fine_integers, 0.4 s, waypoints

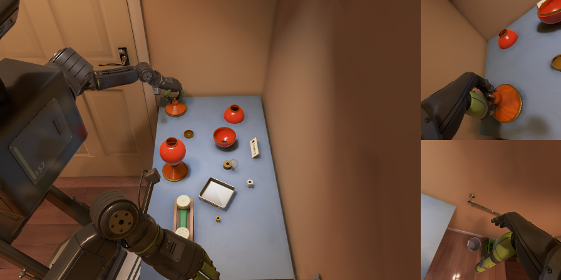R 498 -154 388, 0 0 -100, 100 0 0, 96, tips 15 -12 123, 21 106 124, 4 106 125, -13 107 122, -28 104 102. L 141 660 50, 0 8 -100, -77 -63 -5, 14, tips 12 -30 124, 24 -63 126, 6 -55 123, -10 -43 56, -22 -42 51. Base. Camera 609 -373 1054, -18 63 -75, 96 29 1
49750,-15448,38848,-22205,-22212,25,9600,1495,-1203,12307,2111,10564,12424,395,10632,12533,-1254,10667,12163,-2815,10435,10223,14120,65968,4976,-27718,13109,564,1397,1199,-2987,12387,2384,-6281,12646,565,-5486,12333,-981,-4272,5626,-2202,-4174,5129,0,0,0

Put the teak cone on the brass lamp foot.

49734,-15456,38867,-22204,-22209,11,9600,1492,-1201,12307,2112,10562,12425,393,10631,12533,-1256,10666,12164,-2816,10434,10224,14145,65973,5019,-27738,13118,600,1342,1255,-2858,12443,2397,-6362,12636,564,-5503,12342,-989,-4288,5610,-2176,-4173,5122,4,-16,-2
